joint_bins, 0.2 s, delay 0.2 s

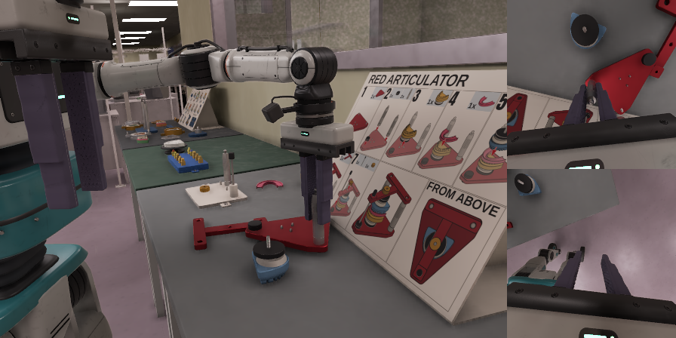R joints -27 122 50 120 124 -91 52, 344 -275 1139, 0 0 -100, -3 -100 0, 43. L joints 94 2 -99 47 99 -86 -92, 590 41 977, 0 0 -100, -69 72 0, 20. Torso joints 405. Base. Camera 557 -610 1238, -11 96 -25, 99 10 -7

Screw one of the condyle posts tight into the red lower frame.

128 127 128 128 128 128 128 85 128 120 130 111 131 120 119 29 128 128 128 128
